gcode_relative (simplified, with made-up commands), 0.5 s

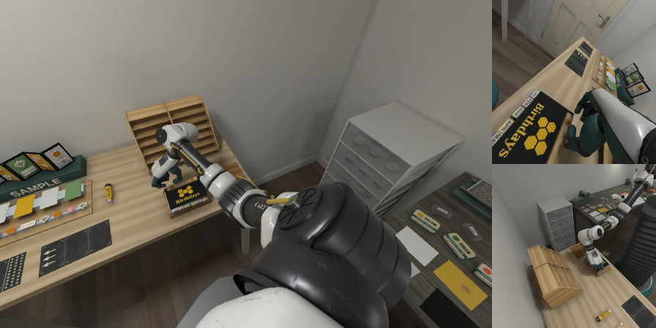R 541 -283 74, 0 0 -100, 46 89 0, 13, tips 18 27 107, 17 68 108, 6 43 74, -10 40 66, -21 39 59. Base. Head -55 48. Camera 38 -69 710, 39 -55 -74, -82 -58 0

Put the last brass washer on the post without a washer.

G91 G1 X-32.2 Y-75.6 Z6.4 A0.3 B-0.4 C-5.5 S12.5
M100 (index) -0.1 -1.1 -0.7
M100 (little) -0.5 0.6 1.5
